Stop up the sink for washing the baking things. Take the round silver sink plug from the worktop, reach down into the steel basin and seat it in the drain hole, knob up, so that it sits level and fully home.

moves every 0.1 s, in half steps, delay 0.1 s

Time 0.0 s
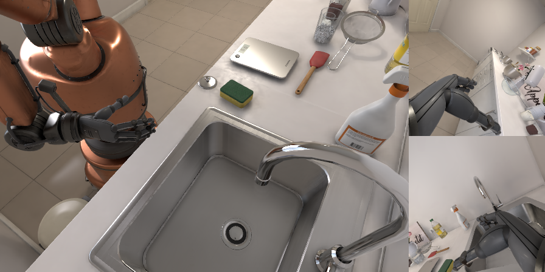C554 R461600339574510567567498426081t513490603i518589604m503590605r489590602e414526342 L481600555598513484488467406080t513510603i518411604m503411605r489410602e406519529

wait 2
Ri501500500r500491501
Rm501500500r500464495
Ri502500500m502500500r502446473
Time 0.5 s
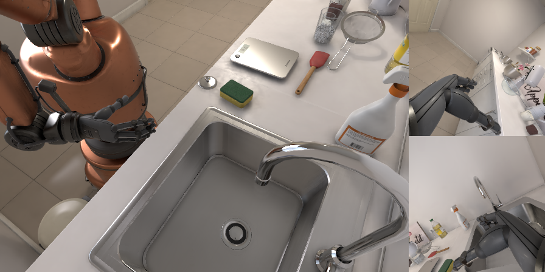C554 R461600339574510567567498426081t513490603i518589604m503590605r489585603e414526342 L481600555598513484488467406080t513510603i518411604m503411605r489410602e406519529

Rr502455456
Rr502478459
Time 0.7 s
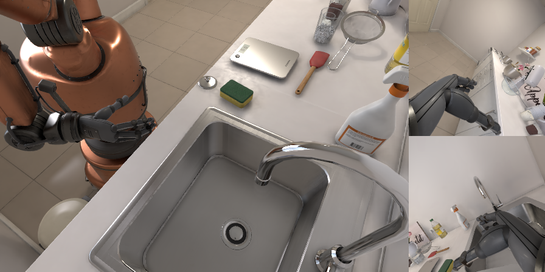C554 R461600339574510567567498426081t513490603i519589604m505590605r490545589e414526342 L481600555598513484488467406080t513510603i518411604m503411605r489410602e406519529

Rr501496477
hold
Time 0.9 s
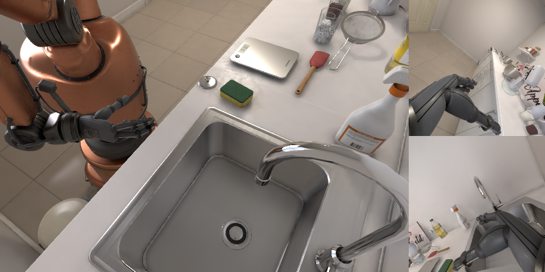C554 R461600339574510567567498426081t513490603i520589604m505590605r491534560e414526342 L481600555598513484488467406080t513510603i518411604m503411605r489410602e406519529

Rt500501500i500499500m500499500r500500497
R515502502499502503500t500512501i500485501m500488500
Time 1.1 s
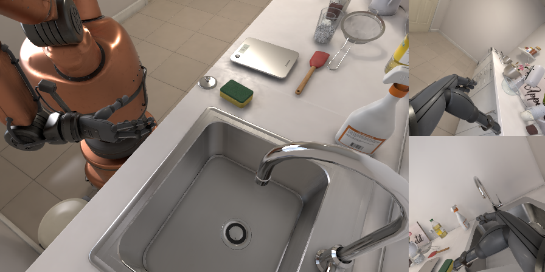C554 R461600339574510567567498426081t513489603i520589604m505590605r492534557e414526342 L481600555598513484488467406080t513510603i518411604m503411605r489410602e406519529

R539504503497506505500
R564508505497508509500t500515501i500487500m500488500
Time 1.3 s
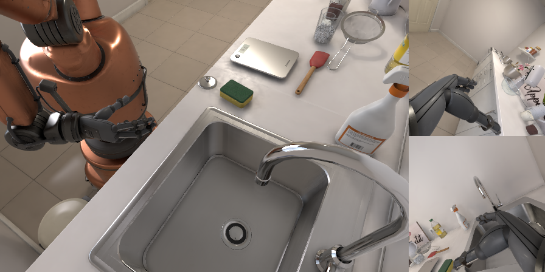C554 R463601339574512566566499425074t513495604i520581606m505584605r491534556e415525343 L481600555598513484488467406080t513510603i518411604m503411605r489410602e406519529

R586512509496512514500t500512500i500489500m500488500
R600514517495514516500t500513500i500488500m500488500
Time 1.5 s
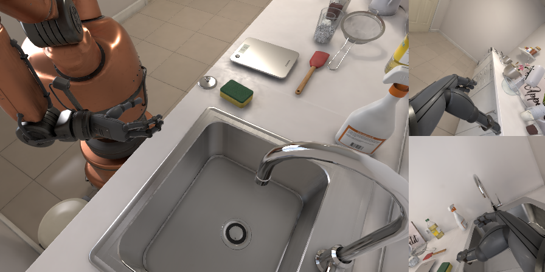C554 R471602340576515563564500423059t513503605i520573605m505577605r491534555e418524345 L481600555598513484489467406080t513510603i518411604m503411605r489410602e406519529

R600514525493516517500t500506500i500495500m500488500
R597514535491518518500t500505500i500495500m500495500
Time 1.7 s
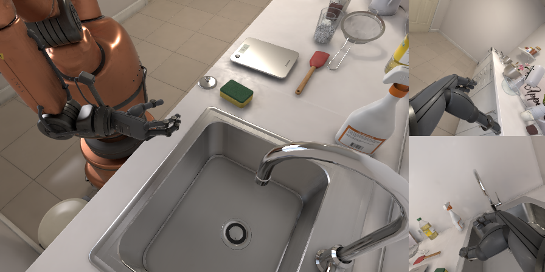C554 R483604342578521559560502420044t513511605i520566605m505569605r491534555e421522348 L481600555598513484489467406080t513510603i518411604m503411605r489410602e406519529

R593514544491518519500t500503500m500496500
R586516555492520521500t500503500m500498500
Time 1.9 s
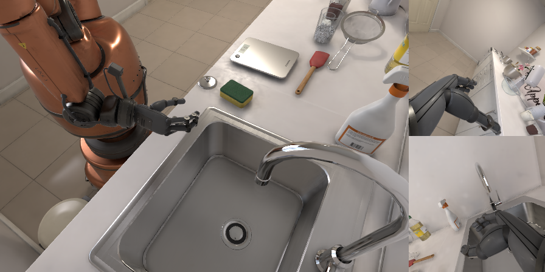C554 R493605346580528553554503416040t513512605i520565605m505565605r491534555e425521351 L481600555598513484489467406080t513510603i518411604m503411605r489410602e406519529

R580518563492522521500t500501500
R570520570492522521500t500508499i500495499m500495499r500500499
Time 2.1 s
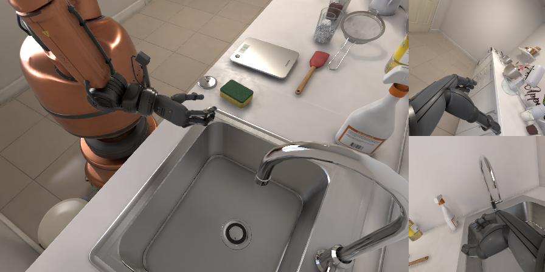C554 R503607352581536546547505412037t513514605i520563605m505564605r491534555e430521354 L481600555598513484489467406080t513510603i518411604m503411605r489410602e406519529

R560520580491522524500t500501500i500499500m500499500r501500500
R543520589491522524500t500501500i500501500r500500501
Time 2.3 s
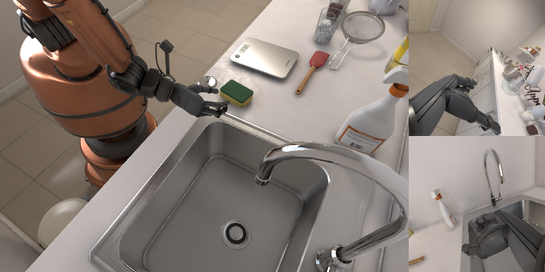C554 R510610360582543538540506409032t513517604i520561605m505561605r491534555e436521357 L481600555598513484489467406080t513510603i518411604m503411605r489410602e406519529

R524522597491524524500m500502500r500500501
R502524600491524524500
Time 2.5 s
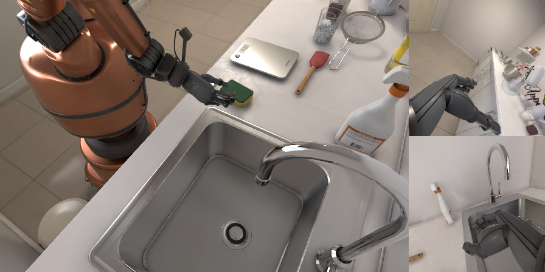C554 R514612370580552531532506406033t513517604i520562605m505562605r492534556e443522362 L481600555598513484489467406080t513510603i518411604m503411605r489410602e406519529

R485526599492522521500
R466528592492520521500
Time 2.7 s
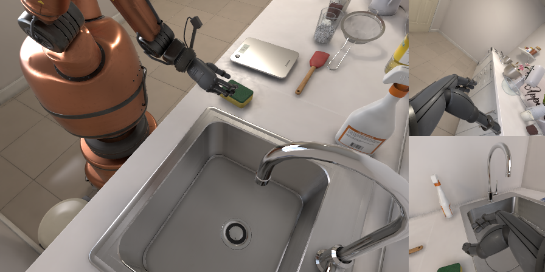C554 R514615381577559522524505403034t513516604i520563605m505563605r492534556e450524367 L481600555598513484489467406080t513510603i518411604m503411605r489410602e406519529

R454530588492518521500e563530554
R445532580493518519500
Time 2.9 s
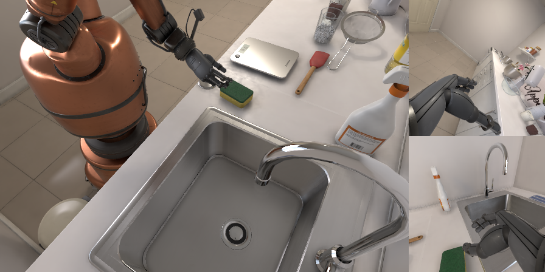C554 R510619391574566515516504401034t513516604i520563605m505563605r492534556e457527373 L481600555598513484489467406080t513510603i518411604m503411605r489410602e406519529

R437536574495518516500
R433540569494514514500
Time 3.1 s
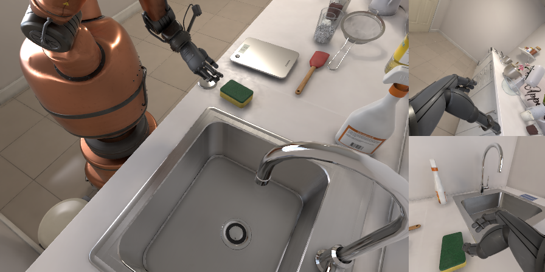C554 R503623400570571509510503401034t513516604i520563605m505563605r492534556e463531380 L481600555598513484489467406080t513510603i518411604m503411605r489410602e406519529

R432544565495512512500
R443540558497510509500
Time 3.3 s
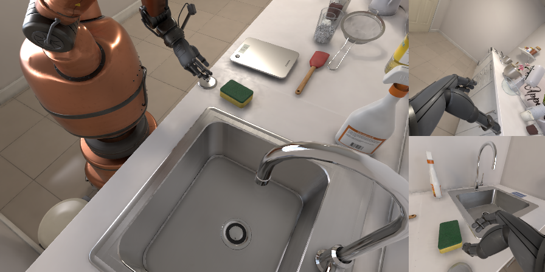C554 R496627407567574504505501400034t513516604i520563605m505563605r492534556e469536389 L481600555598513484489467406080t513510603i518411604m503411605r489410602e406519529

R457534549e536548556
R473524534
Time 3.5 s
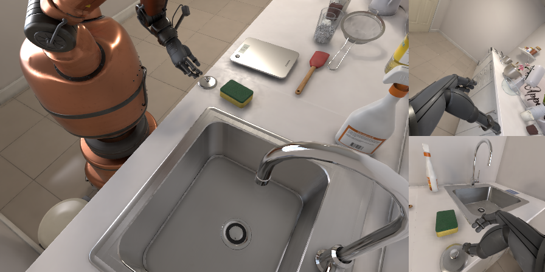C554 R490632413565576501502500400034t513516604i520563605m505563605r492534556e473542395 L481601555598513484489467406080t513510603i518411604m503411605r489410602e406519529

R485514519
R492504509
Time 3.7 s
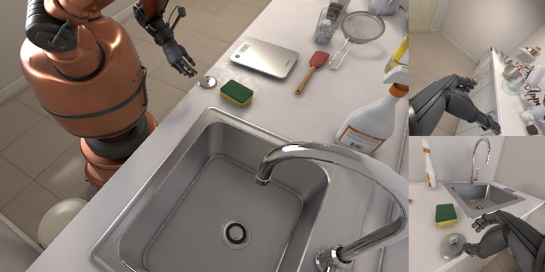C554 R487634417564576501501500400034t513516604i520563605m505563605r492534556e475544398 L481601555598513484489467406080t513510603i518411604m503411605r489410602e406519529

R497502505
hold
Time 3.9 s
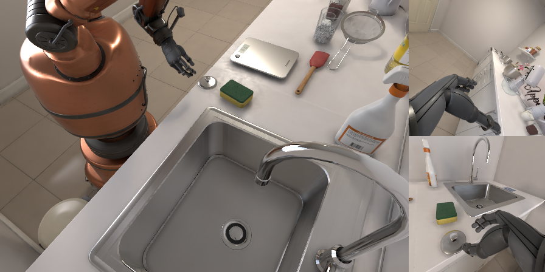C554 R487634417564576501501500400034t513516604i520563605m505563605r492534556e475544399 L481600555598513484489467406080t513510603i518411604m503411605r489410602e406519529

R500500500
hold
